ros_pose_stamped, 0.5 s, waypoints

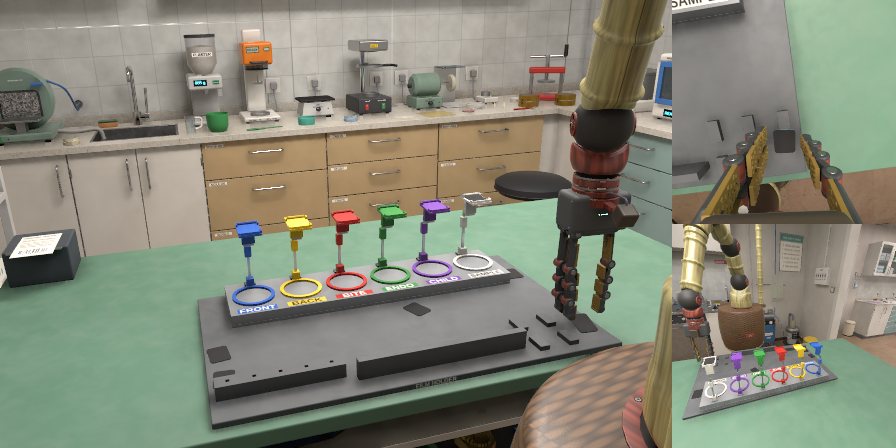R 439 -312 52, -2 1 -100, -30 -95 0, 43. Base. Camera -114 394 483, 84 -42 -34, -46 -89 -3
pose: {position: {x: 0.4385, y: -0.3118, z: 0.0516}, orientation: {x: -0.988, y: 0.154, z: 0.011, w: 0.003}}
gripper: {position: 0.0431}
base: {forward: 0.0000, left: 0.0000, turn_left: 0.000}

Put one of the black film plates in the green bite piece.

pose: {position: {x: 0.4385, y: -0.3120, z: 0.0406}, orientation: {x: -0.988, y: 0.154, z: 0.011, w: 0.003}}
base: {forward: 0.0002, left: 0.0000, turn_left: 0.000}
